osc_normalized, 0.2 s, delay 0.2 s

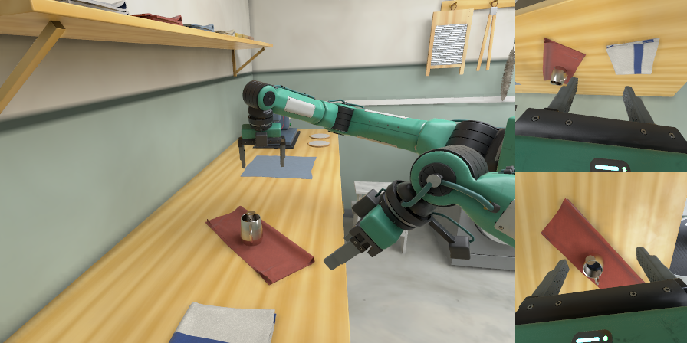R 454 -643 229, -10 -17 -98, -84 54 -1, 106. L 581 -200 214, 21 -61 -77, 94 34 -1, 70. Camera 928 113 522, -48 -81 -34, -85 53 -5

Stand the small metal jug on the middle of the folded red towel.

done
